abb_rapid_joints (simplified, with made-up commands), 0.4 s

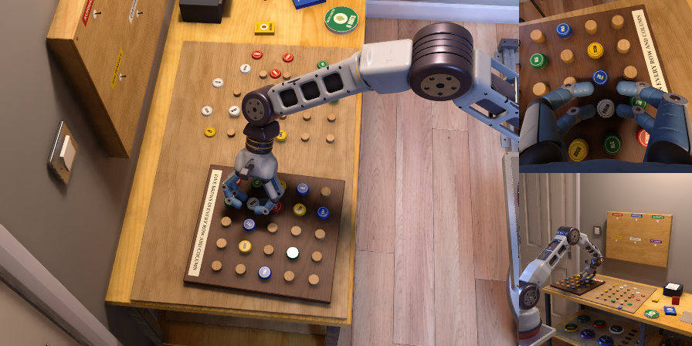R joints 3 47 80 43 56 -16, 993 103 56, 12 56 -82, 98 -22 -1, 29, tips 18 -22 131, 18 23 131, -18 23 130, -18 -23 130. Torso joints 354. Base. Camera 821 720 1370, 11 -47 -88, -99 -11 -6
MoveAbsJ [3.2,46.9,79.7,43.1,55.9,-16.3], v10, fine, tool0;
g_MoveTo 28.6;
Set_thumb [18.4,-22.1,130.8];
Set_index [18.4,22.5,130.7];
Set_middle [-18.4,22.7,130.4];
Set_ring [-18.4,-22.6,130.1];
Set_torso [354.2];
Set_base [0.0,0.0,0.0];

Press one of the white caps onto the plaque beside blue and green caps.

MoveAbsJ [3.2,46.9,79.7,43.2,55.9,-16.3], v10, fine, tool0;
g_MoveTo 14.6;
Set_thumb [18.4,-15.7,130.7];
Set_index [18.4,13.9,130.7];
Set_middle [-18.4,14.2,130.4];
Set_ring [-18.4,-15.7,130.1];
